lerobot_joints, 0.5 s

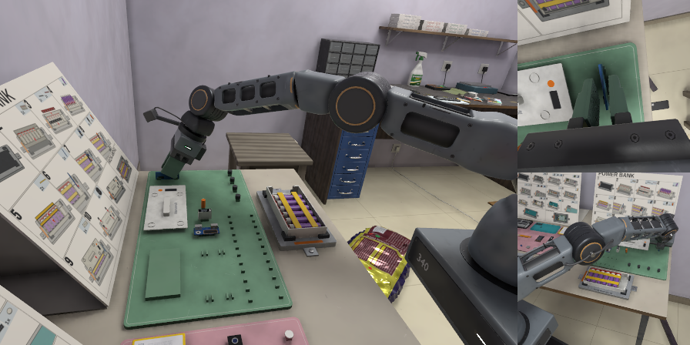R joints 33 73 35 24 52 -53, 688 -333 834, 48 8 -87, 15 -99 0, 16. Torso joints 450. Base. Camera 555 385 1192, -10 -89 -44, -99 7 9
{"j1.pos": 32.8, "j2.pos": 73.3, "j3.pos": 35.0, "j4.pos": 24.3, "j5.pos": 51.8, "j6.pos": -53.1, "grip.pos": 17, "t1.pos": 450.3, "forward.pos": 0.0, "left.pos": 0.0, "turn_left.pos": 0.0}

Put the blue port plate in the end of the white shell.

{"j1.pos": 32.8, "j2.pos": 73.2, "j3.pos": 35.4, "j4.pos": 24.4, "j5.pos": 51.4, "j6.pos": -53.8, "grip.pos": 0, "t1.pos": 450.3, "forward.pos": 0.1, "left.pos": 0.0, "turn_left.pos": 0.0}
